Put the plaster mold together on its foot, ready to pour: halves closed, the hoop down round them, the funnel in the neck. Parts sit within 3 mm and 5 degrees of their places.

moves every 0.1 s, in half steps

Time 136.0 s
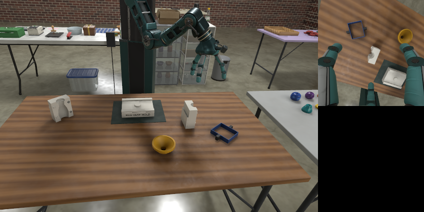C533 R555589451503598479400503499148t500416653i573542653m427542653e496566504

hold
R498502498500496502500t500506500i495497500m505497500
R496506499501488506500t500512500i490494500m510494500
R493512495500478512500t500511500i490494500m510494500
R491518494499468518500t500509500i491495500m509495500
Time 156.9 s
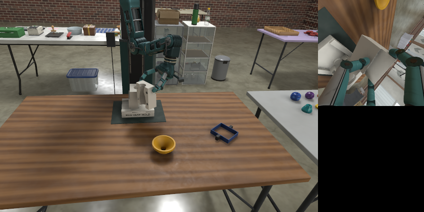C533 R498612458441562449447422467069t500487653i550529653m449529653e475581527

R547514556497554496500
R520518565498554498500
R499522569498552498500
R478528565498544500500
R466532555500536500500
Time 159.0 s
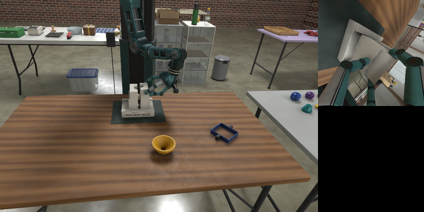C533 R494628479422561486438421497069t500487653i550529653m449529653e477581528

R494502491509500502500
R495502495506500501500
R491500498
R491498498
R492498500
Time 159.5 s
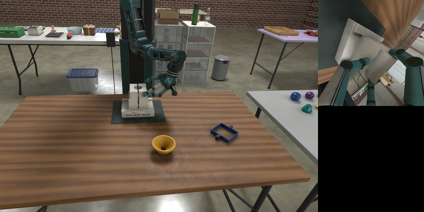C533 R492629478422562490439421493069t500487653i550529653m449529653e477581527

R494498499
R494498499
R496498499
R498498500500500502500
hold
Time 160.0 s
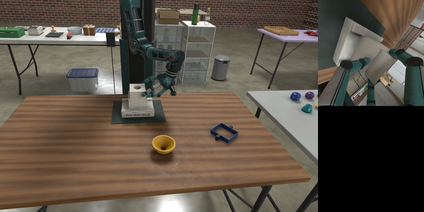C533 R491629477422561490439421493069t500487653i550529653m449529653e476581527

hold
Rt500490499i510506500m490506500
Rt500486501i513508498m487508498
Rt500478504i516509497m484509497
R498502500t500475504i510506498m490506498
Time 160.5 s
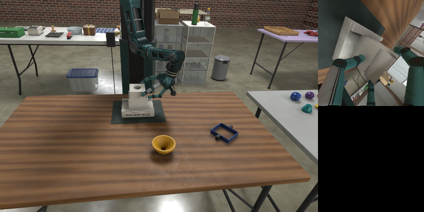C533 R491629477422561489439421493101t500470655i563536652m436537652e477581527

Rt500476502i501501500m499500500
Rt500478500i496498501m504497501
Rt500479498i495497501m506497501
Rt500480497
hold
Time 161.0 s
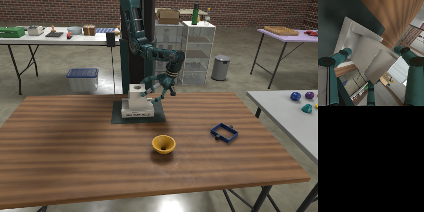C533 R490629477421561490439421493120t500435654i561535652m440535652e476581527

Rt500493498
hold
hold
R513488502i499499500
R527478503500500498500
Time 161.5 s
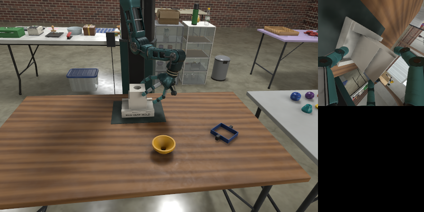C533 R491628478421561490439421493122t500431653i560535653m440535652e477581527

R540474499501502496500
R543476490503504493500
R544484465503508481500
R542496443503510471500
R532502445503508473500
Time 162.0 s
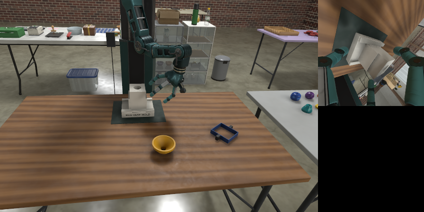C533 R504624469432573495427431495121t500431653i559534652m440535652e483577519

R519504460502504479500
R508502480
R503500493501500496500
hold
hold
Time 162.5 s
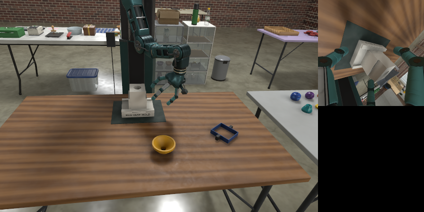C533 R506625466437578497423437495121t500431653i559534652m440535652e484576515

B500500501
B503500508
B509500521
B516500536
R502500498 B521501549
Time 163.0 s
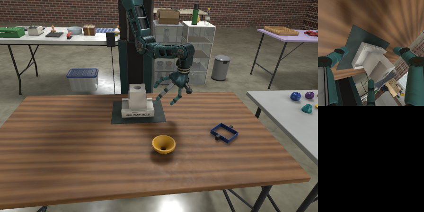C533 R510624465437578493423437491121t500431653i559534652m440535652e486576513

B525501560
B529502568
R502500500 B532502573
B532502574
B531502572
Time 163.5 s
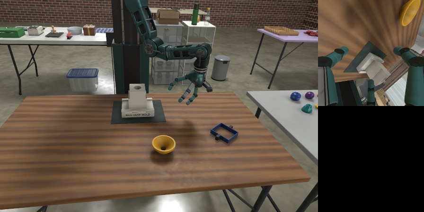C533 R535624464442578476429437470121t500431653i559534652m440535652e497576505

B529502568
B525502559
B521501549
B516501535
B509501521
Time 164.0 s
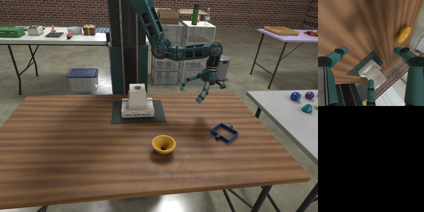C533 R551625468447577466436437457121t500431653i559534652m440535652e507576500

R498500500
R496498501
hold
hold
hold
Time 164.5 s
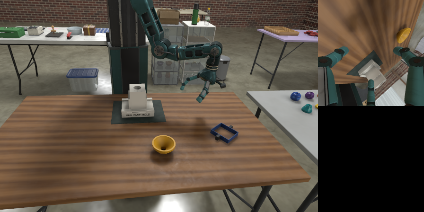C533 R550624468447578465436437457121t500431653i559534652m440535652e507576500

R514496485503504495500 B500500500
R527490473508508488500
R546482455514512477500
R562476440517518470500
R572472428518520466500
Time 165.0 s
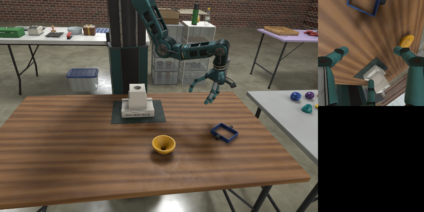C533 R562620458459589480421454459121t500431653i559534652m440535652e512572493

R575472423517522462500
R577472423517522460500
R575472425515522461500
R567474433511520463500
R558478442508518468500
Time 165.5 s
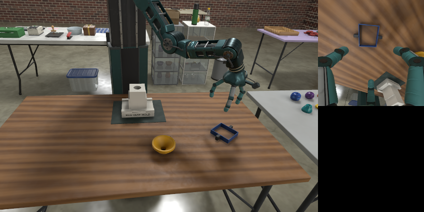C533 R582614438489599498404489473121t500431653i559534652m440535652e519561476

R545484457505512475500
R531490470503508483500
R516496487500504492500
R506498497499502496500
hold
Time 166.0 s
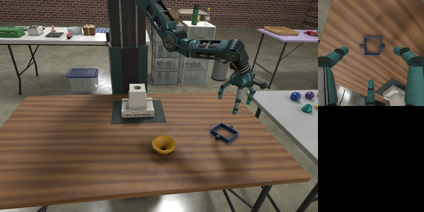C533 R588612433500600500402500478121t500431653i559534652m440535652e520557471

R498500500
hold
hold
R500504500
R500514500e500514500
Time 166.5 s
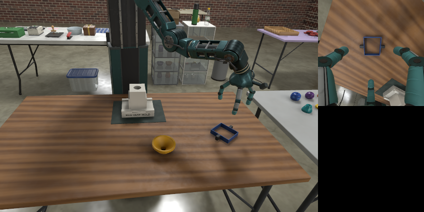C533 R588612433500600500402500478121t500431653i559534652m440535652e520557471

R500530500e500532500
R500544500e500542500
R500552500e500542500
R500548500e500540500
R500542500e500540500
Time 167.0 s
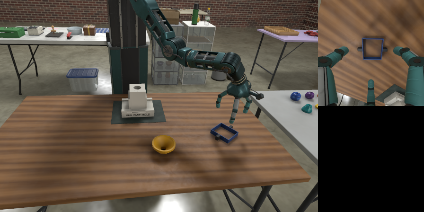C533 R588625433500600500402500478121t500431653i559534652m440535652e520567471

R500538500e500540500
R500538500e500540500
R500540500e500540500
R500538500e500540500
R500536500e500540500
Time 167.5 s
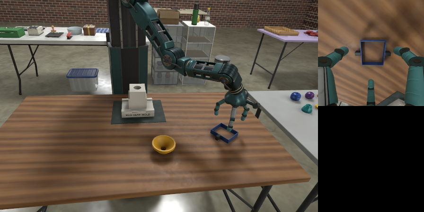C533 R588635433500600500402500478121t500431653i559534652m440535652e520578471

R500528500e500540500
Re500526500
hold
hold
R498502500
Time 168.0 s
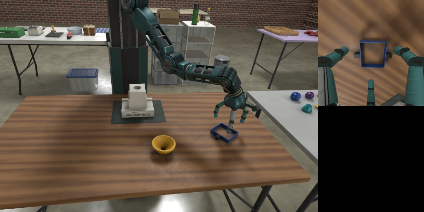C533 R588638433500600500402500478121t500431653i559534652m440535652e520583471

hold
R500504500t500502500i498499500m502499500
R497518496t500503500i495497501m505497501
R493534495t500501500i499499500m502499500
R491546496t500503501i495497501m506497501
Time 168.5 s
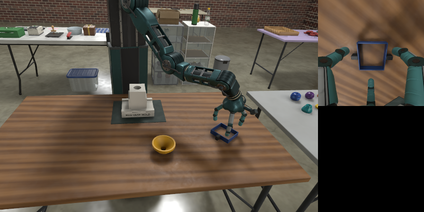C533 R587643432500600500402500478115t500433653i557533653m443533653e520584471

R493548497500502500500t500509501i488493501m512493501
R498544498t500500499i501501500m499501500
R500536500t500498499
R500520500t500495499i508505499
Ri504502499
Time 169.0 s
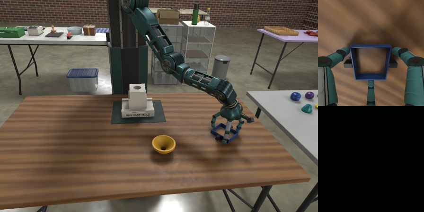C533 R587652432500600500402500479115t500434652i557533653m443533653e520583471

R500500500
hold
Rt500505500i499499500m501499500
Rt500508500i496498500m504498500
Rt500506500
Rt500502500i496498500m504498500
Ri496498500m504498500
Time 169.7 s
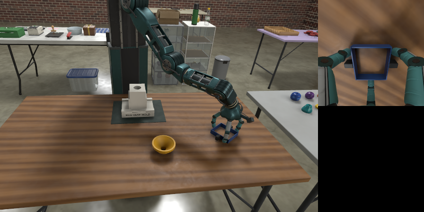C533 R587651432500600500402500479105t500440652i553531653m447531653e520583471

Ri496498500m504498500
Rt500501500i496498500m504498500
Rt500503500i496498500m504498500
Ri499500500m499500500
Ri495497500m505497500
Rt500515499i480488498m520488498
Rt500526497i465480493m535480493
Rt500532495i461478490m538478490
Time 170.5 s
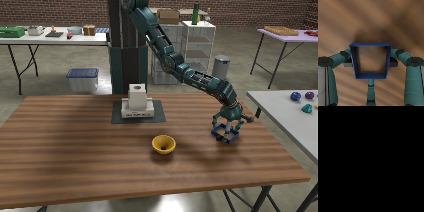C533 R587652432500600500402500479095t500442652i549528652m454527653e520583471

R500486500m534480490
R500470500
R500462500
R500464500i463478489
R500476500
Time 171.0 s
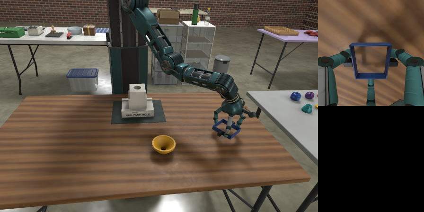C533 R587644432500600500402500479094t500443652i549528652m454526653e519584471

Ri463477490
Ri463477490
Ri463477490
R500498500i463477489
R500490500i463476489e500490500
R500474500i463476489e500474500
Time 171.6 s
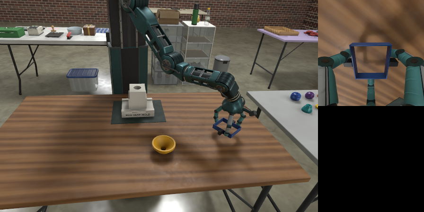C533 R587642432500600500402500479094t500443652i549528652m454526653e519583471

R500458500i463476490e500460500
R498450500i463476490e500456500
R498452500i464476489e500456500
R498458500i464475489e500456500
R500472500i464475489e500462500
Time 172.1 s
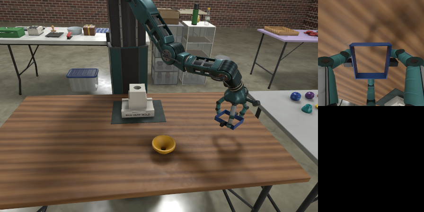C533 R586631432500600500402500479094t500443652i549528652m454526653e519572471

Ri464475489
Ri464475489
Ri464475489
Ri464474489m533480490
Ri464474489m533480490
Ri464474489m533480490 B499500498
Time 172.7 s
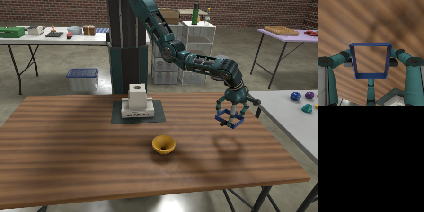C533 R587630432500600500402500479094t500443652i549528652m454526653e519570471

Ri465474489m533480490 B495500491
Ri465474489m533480490 B489500478
Ri465474489m533480490 B482501464
R496496503i465473489m533480490 B476501451
R494496501i465473490m532480491 B470502442
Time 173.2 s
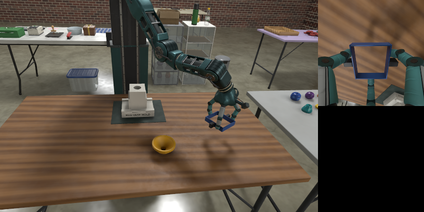C533 R574630427500600500401500489094t500443652i549528652m454526653e511570473

Ri465473489m532480491 B466502434
R498498500i465473489m532480491 B463502428
Ri465473489m532480491 B461503425
Ri465473489m532480491 B461503424
Ri465473489m532480491 B463502429
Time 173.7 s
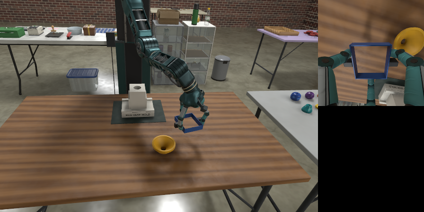C533 R538630421500600500401500516094t500443652i549528652m454526653e490570482

Ri465473489m532480491 B466502435
Ri465472489m531480491 B469502440
Ri465472489m531480491 B474501449
Ri465472489m531480491 B480501462
R502500500t500531495i465472489m531480491 B488501474
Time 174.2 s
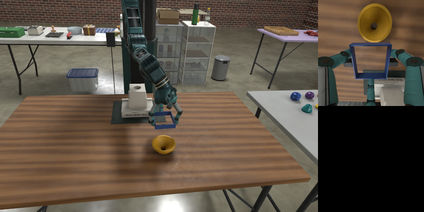C533 R511629424500600500407500536094t500443652i549528652m454526653e476570493

Ri465472489m531480492 B495501488
R504502497i465472489m531481492
Ri465472489m531481492
Rt500532495i465472489m531481492
Ri465472489m530481492
